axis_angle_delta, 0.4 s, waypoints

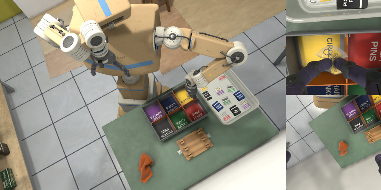R 253 44 618, 10 0 -100, 0 100 0, 126, tips 0 -74 146, 0 74 147. L 117 390 90, 0 0 -100, 83 56 0, 2, tips 0 9 144, 0 -9 145. Base. Camera 658 331 1440, -36 -16 -92, -10 99 -13

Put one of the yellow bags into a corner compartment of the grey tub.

right position: 0.2 -0.1 0.0
left position: -0.7 -4.3 -4.0; rotation: -0.06 0.99 -0.09 0.2; gripper: 0.0; thumb: 0.0 -0.7 -0.3; index: 0.0 1.1 -0.5
base: 0.0 0.0 0.0
